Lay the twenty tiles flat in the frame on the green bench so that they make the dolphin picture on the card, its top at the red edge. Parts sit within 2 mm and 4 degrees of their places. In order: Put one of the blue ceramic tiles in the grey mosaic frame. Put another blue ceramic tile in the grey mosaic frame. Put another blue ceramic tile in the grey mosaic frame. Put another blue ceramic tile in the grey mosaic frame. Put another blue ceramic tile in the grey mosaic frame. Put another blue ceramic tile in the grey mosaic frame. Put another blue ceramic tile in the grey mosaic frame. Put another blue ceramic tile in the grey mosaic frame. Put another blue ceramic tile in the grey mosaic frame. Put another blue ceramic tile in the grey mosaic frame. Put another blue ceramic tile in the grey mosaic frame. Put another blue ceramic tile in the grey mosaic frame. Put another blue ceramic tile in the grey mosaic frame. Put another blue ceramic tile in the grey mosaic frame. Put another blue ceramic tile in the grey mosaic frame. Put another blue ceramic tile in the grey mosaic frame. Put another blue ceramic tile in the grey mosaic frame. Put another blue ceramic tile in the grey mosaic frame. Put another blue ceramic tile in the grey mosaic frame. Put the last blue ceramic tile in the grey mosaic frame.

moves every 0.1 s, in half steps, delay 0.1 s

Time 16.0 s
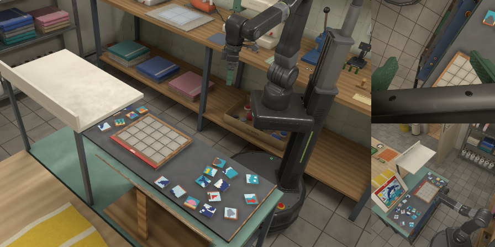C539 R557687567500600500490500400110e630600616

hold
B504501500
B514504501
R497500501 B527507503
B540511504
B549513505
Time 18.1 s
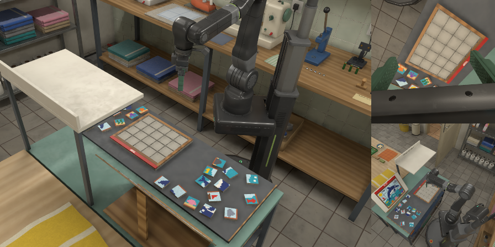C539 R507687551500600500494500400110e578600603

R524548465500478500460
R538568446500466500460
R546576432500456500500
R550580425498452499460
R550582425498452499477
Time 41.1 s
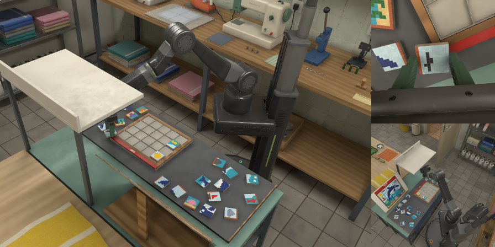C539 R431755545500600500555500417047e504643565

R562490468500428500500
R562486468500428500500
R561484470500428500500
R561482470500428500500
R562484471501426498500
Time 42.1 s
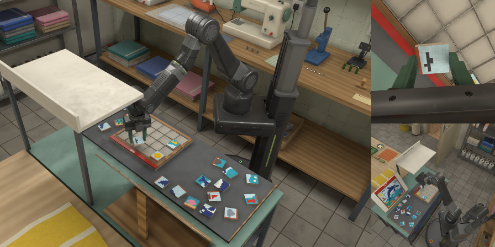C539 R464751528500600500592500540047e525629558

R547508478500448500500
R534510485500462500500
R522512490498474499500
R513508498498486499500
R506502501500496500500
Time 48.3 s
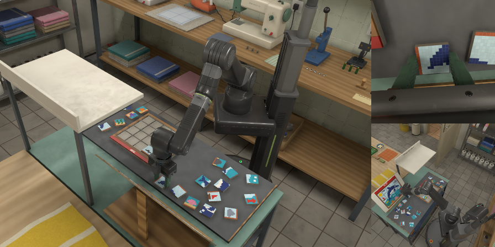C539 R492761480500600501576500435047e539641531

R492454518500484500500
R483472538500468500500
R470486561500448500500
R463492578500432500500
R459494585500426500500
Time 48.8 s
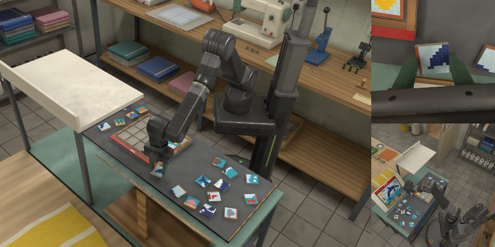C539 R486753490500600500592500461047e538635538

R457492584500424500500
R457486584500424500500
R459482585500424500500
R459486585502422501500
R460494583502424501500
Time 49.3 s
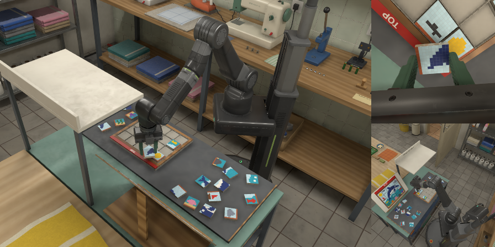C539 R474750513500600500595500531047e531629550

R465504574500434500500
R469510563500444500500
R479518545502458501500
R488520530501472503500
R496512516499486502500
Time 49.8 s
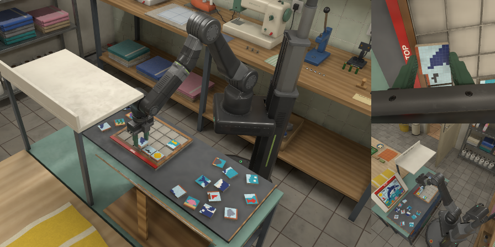C539 R466753529500600500567500574047e525629558

hold
R501498503
hold
R502500501
R502506501
R502514501
R502516501
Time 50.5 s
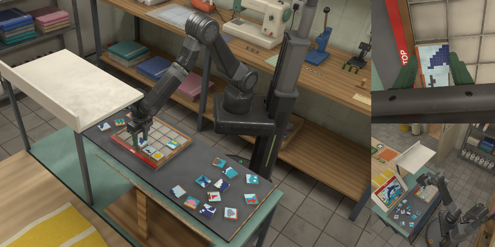C539 R465755530500600500564500577047e523630558

R502514501
R502508501
R502504501500500500510
R502500501500500500509
hold
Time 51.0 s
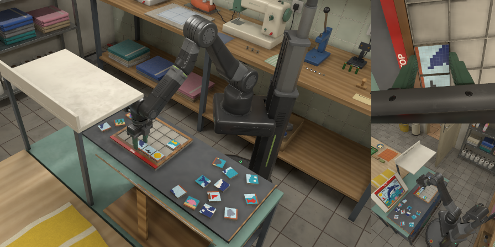C539 R465759530500600500564500577047e522631556

hold
hold
hold
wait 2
R501482503
R505466499
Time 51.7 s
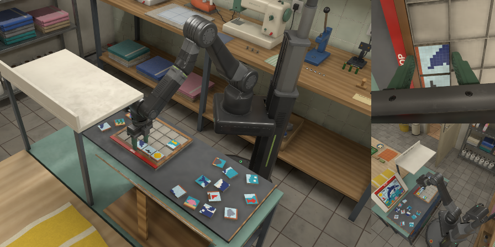C539 R465759530500600500564500577056e522632556

R518464480500502500500
R534472457500504500500
R551478430500504500500
R566482409500506500500
R574486399500506500500
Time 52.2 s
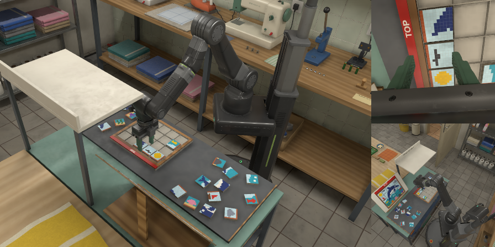C539 R474751518500600500566500575056e529628554

R574492399500506500500
R573496401498508499500
R573500401498508499500
R573504401498506499500
R572506403500506500500
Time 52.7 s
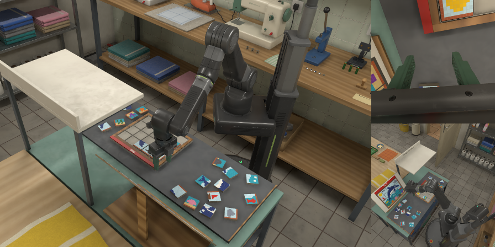C539 R493750490500600501571500570056e541630542

R563510414500506500500
R552516428498506499500
R539520448
R526522466
R513514485
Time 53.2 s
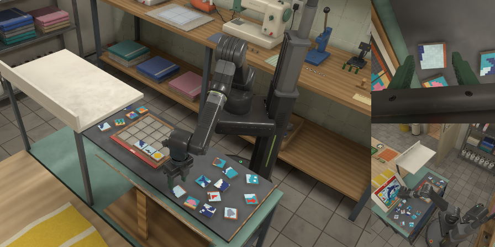C539 R508754471500600501574500567056e549637530

R503504495
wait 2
R501498503
hold
R501498503
R500498504
hold
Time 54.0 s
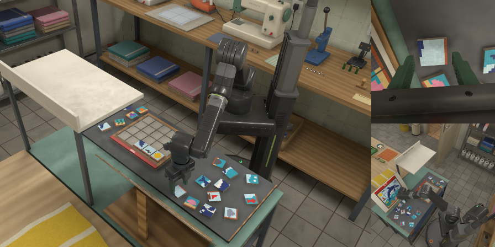C539 R509756469500600500574500567056e550639528

hold
hold
R502512501500502500500
R502526501
R501528503
R501518503
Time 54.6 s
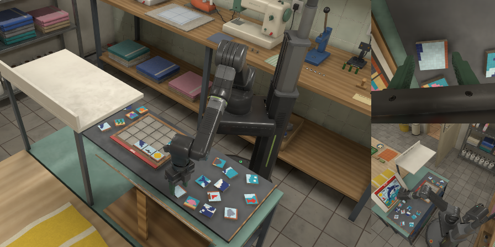C539 R509760469500600500575500566056e549640527

R501508503
R502502501
hold
R502498501499500502460
R501498503500500500460
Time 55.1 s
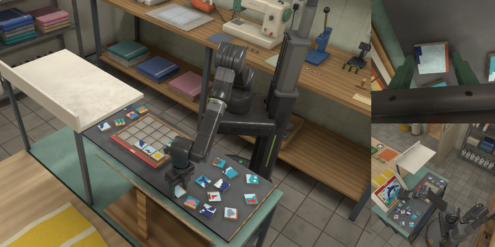C539 R509761469500600500575500566056e549641526

R501498503500500500460
R499500502500500500460
R500500500500500500490
R500500500500500500490
R499500502499500502490
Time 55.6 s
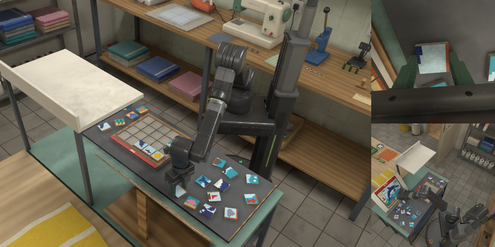C539 R509761469500600500575500566047e549641526

hold
R501500503500500500500
hold
hold
hold
R501476503
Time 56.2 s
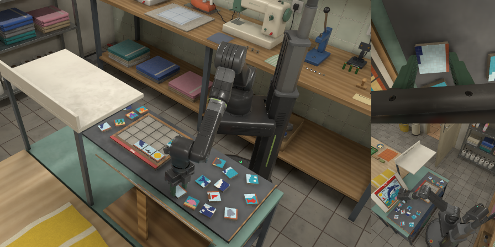C539 R509761469500600500575500566047e549641526

R498454503500502500500
R490450513500516500500
R481464529500532500500
R468476544500552500500
R459484555500568500500
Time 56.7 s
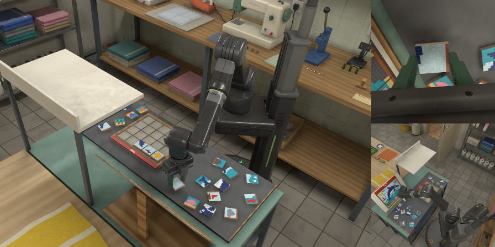C539 R506752473500600500585500553047e549636531

R454488561500574500500
R454488564500574500500
R455490562500574500500
R455494562502574501500
R455502562502574501500
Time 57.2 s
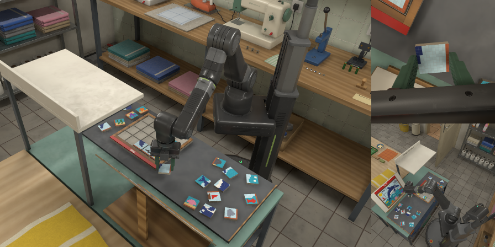C539 R493750490500600500599500485047e543631540

R455506562500576500500
R455504562500576500500
R455498562500574500500
R455494562501574503500
R455492562502574501500
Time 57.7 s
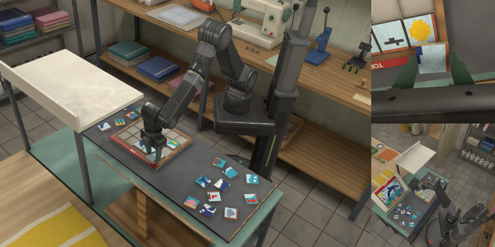C539 R480750506500600500565500424047e535629547

R456496560500574500500
R455500562500574500500
R455500562500574500500
R455498562500576500500
R456500560501576503500
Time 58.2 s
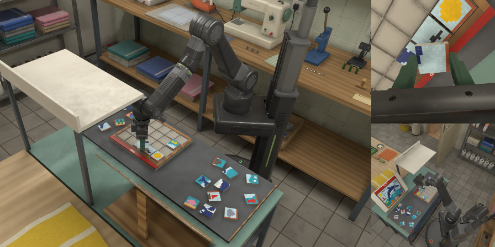C539 R467750523501600500500500400047e527628555

R456504560501572503500
R462508554500564500500
R469510547500554500500
R478512534500540500500
R485512522500526500500
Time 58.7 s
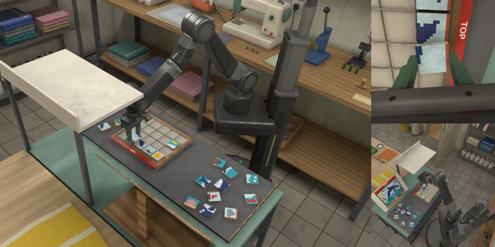C539 R457753537500600500443500418047e520630561

R493508512500514500500
hold
hold
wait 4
R503498499
hold
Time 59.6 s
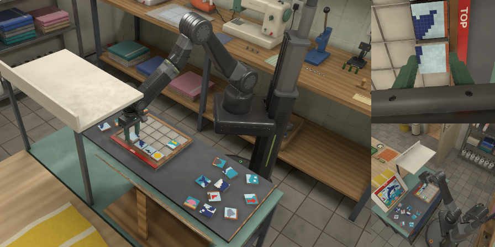C539 R455754539501600500436500423047e518631562

hold
hold
R501506503
R501514503
R502518501
R502514501
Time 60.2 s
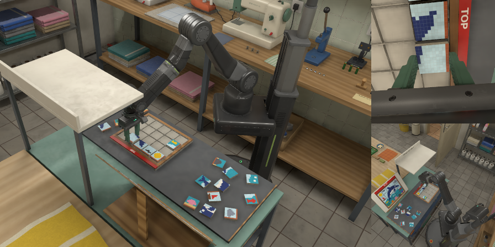C539 R455756539501600500436501423047e517632562

R502508501
R501502503500500500510
R501500503500500500509
hold
hold
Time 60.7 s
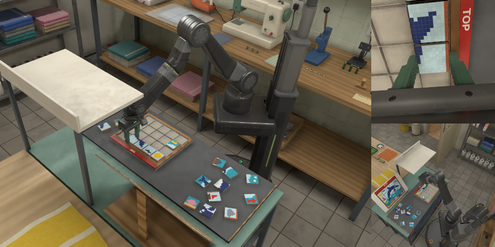C539 R455758538501600500436500423047e516634561

R503498502
hold
hold
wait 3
R502482501
R504468498499498502500
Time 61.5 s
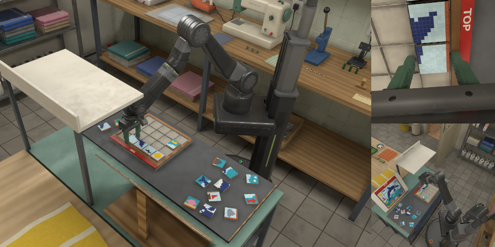C539 R455758539501600500436501423056e516634561

R521470484499490502500
R540478465500478500500
R564484444500462500500
R583486427500450500500
R591490421500448500500
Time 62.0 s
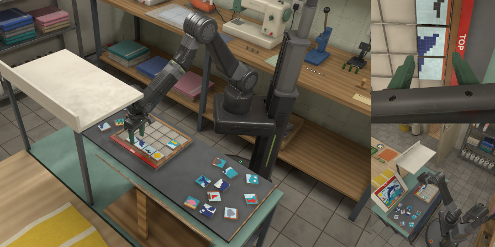C539 R463752531500600500450500413056e524629559

R591490421500448500500
R591490421500446500500
R591492421498446499500
R589494420498448499500
R589494420500448500500
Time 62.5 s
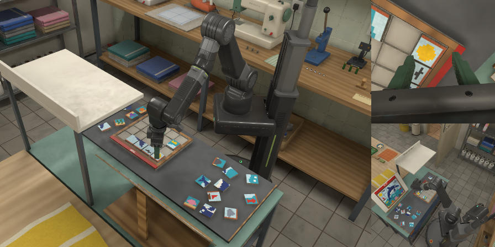C539 R488750509500600500498500400056e539625550

R589496420500446500500
R591498421499446497500
R591500421499448497500
R589500420498448499500
R588502421500446500500
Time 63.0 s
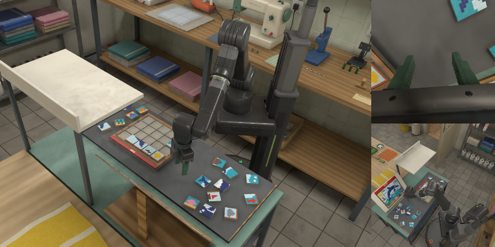C539 R513750487500600500547500412056e553627540

R589504420500446500500
R589506420498448499500
R588506421498448499500
R588506421498448499500
R588508421500448500500
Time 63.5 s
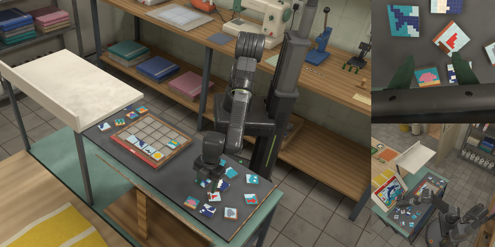C539 R535751467500600500581501442056e566633529

R579512430500454500500
R565512443498462499500
R546512459498472499500
R529514473498480499500
R514510487
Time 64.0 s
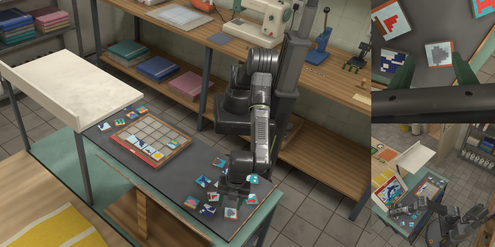C539 R556754448499600500598501481056e577642520

hold
R499498502
R499498502500500500500
hold
R499502502
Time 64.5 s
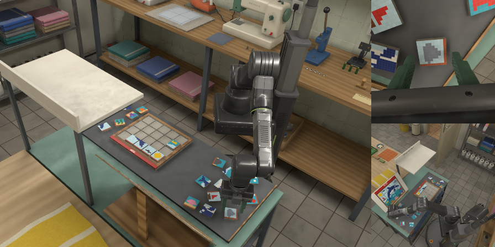C539 R559756445500600500599500487056e578643519

R499514502
R499526502
R499526502
R499518502
R499508502
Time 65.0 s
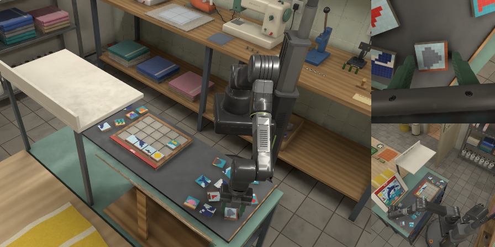C539 R559761445500600500599500487056e578646517

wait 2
R501500503500500500460
R501500503500500500460
R499498502500500500460
hold
R499498502500500500490
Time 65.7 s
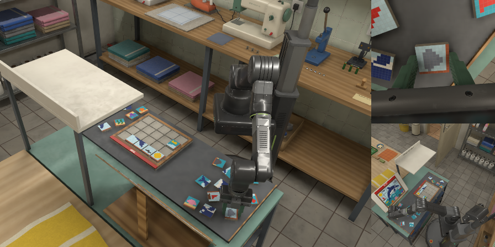C539 R559762445500600500599500487047e578646517

R499498502500500500490
R499498502500500500490
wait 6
R498500503
hold
hold
R499498502
hold
R499494502
R499474502
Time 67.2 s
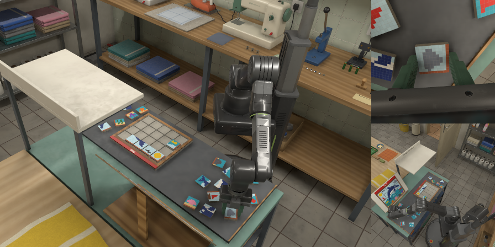C539 R558762445500600500599500487047e577646517

R495454504498502499500
R479454520498512499500
R456468541500524500500
R429478563500538500500
R411484583501548498500
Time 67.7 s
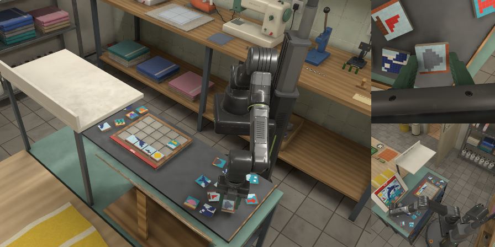C539 R554753449500600500597500478047e575640522

R402488591501552498500
R402490591502552501500
R403490590502552501500
R403490590502554501500
R402492591502554501500
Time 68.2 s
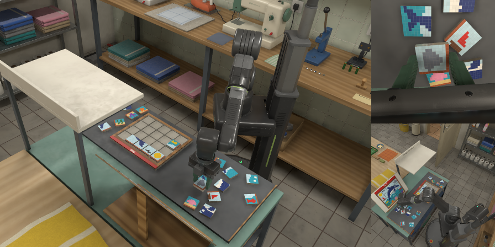C539 R528750473501600500576500435047e561630534

R402494591499552502500
R403496590499552502500
R403498590502554501500
R403498590502554501500
R403498590500552500500
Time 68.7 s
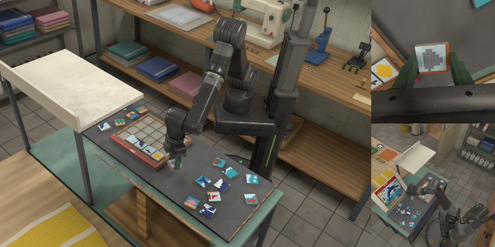C539 R504749495500600500540500408047e546625545

R403500590500552500500
R403502590502554501500
R403504590502554501500
R403504590501552503500
R405506591501552503500
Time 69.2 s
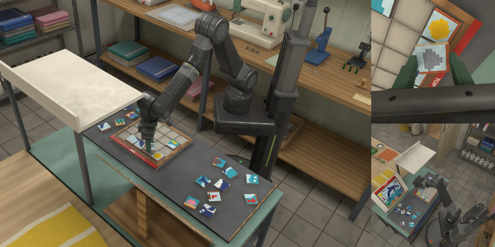C539 R474750521501600500484500401047e530626555

R406508589500552500500
R416508579500546500500
R430510566502538501500
R452512548501528503500
R468514532499518502500
